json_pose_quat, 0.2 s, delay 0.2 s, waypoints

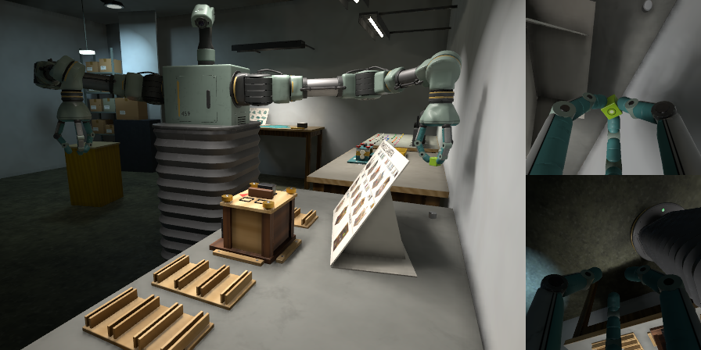R 363 -276 231, 0 0 -100, -49 87 0, 36, tips 0 -26 146, 23 13 146, -23 14 146. L 126 774 235, 1 3 -100, -76 66 1, 19, tips 0 15 144, 16 -9 146, -17 -9 146. Base. Camera 1148 637 387, -92 -34 -22, -35 94 1
{"right": {"position": [0.363, -0.276, 0.231], "rotation": [0.001, -0.255, 0.967, -0.002], "gripper": 0.036, "thumb": [0.000, -0.026, 0.146], "index": [0.023, 0.013, 0.146], "middle": [-0.023, 0.014, 0.146]}, "left": {"position": [0.126, 0.774, 0.235], "rotation": [0.013, -0.415, 0.910, 0.012], "gripper": 0.019, "thumb": [0.000, 0.015, 0.144], "index": [0.016, -0.009, 0.146], "middle": [-0.017, -0.009, 0.146]}, "base": [0.000, 0.000, 0.000]}

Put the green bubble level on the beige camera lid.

{"right": {"position": [0.363, -0.277, 0.231], "rotation": [0.002, -0.251, 0.968, -0.001], "thumb": [0.000, -0.025, 0.146], "middle": [-0.022, 0.014, 0.147]}, "left": {"position": [0.192, 0.686, 0.310], "rotation": [0.007, -0.160, 0.987, 0.005], "gripper": 0.003, "thumb": [0.000, 0.010, 0.142], "index": [0.002, -0.005, 0.139], "middle": [-0.003, -0.005, 0.139]}, "base": [0.000, 0.000, -0.001]}
